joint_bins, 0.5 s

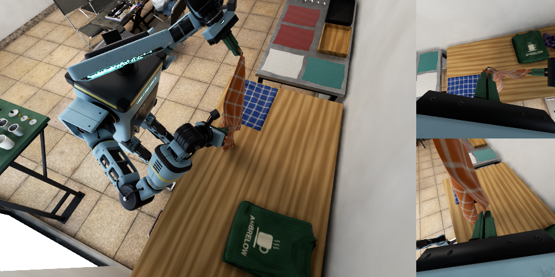R joints 98 32 -42 100 87 -81 -18, 557 -82 1171, 31 70 -65, 95 -27 16, 2. L joints 147 22 -69 82 83 -107 34, 527 113 1379, 63 -2 -77, -33 -91 -24, 2. Torso joints 434. Base. Camera 697 -492 1852, -24 45 -86, 92 38 -5

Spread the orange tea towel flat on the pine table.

155 126 126 104 156 83 97 0 137 140 112 139 149 134 71 2 128 128 128 128
